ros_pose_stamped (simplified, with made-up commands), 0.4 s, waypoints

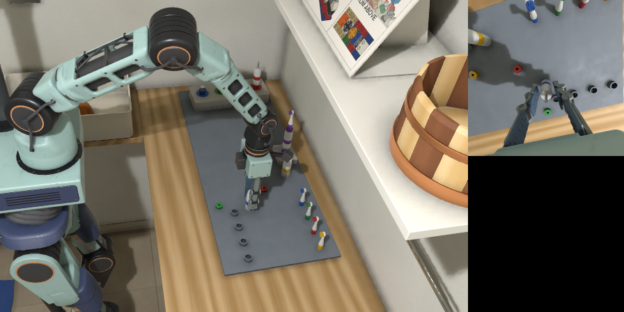R 532 -39 57, 0 0 -100, 1 -100 0, 37. Base. Camera 204 -951 1132, 20 69 -69, 97 -22 6
pose: {position: {x: 0.5321, y: -0.0388, z: 0.0574}, orientation: {x: -1.000, y: -0.003, z: 0.001, w: 0.000}}
gripper: {position: 0.0374}
base: {forward: 0.0000, left: 0.0000, turn_left: 0.000}

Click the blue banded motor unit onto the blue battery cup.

pose: {position: {x: 0.5321, y: -0.0388, z: 0.0575}, orientation: {x: -1.000, y: -0.003, z: 0.000, w: 0.000}}
gripper: {position: 0.0102}
base: {forward: -0.0002, left: 0.0000, turn_left: 0.000}
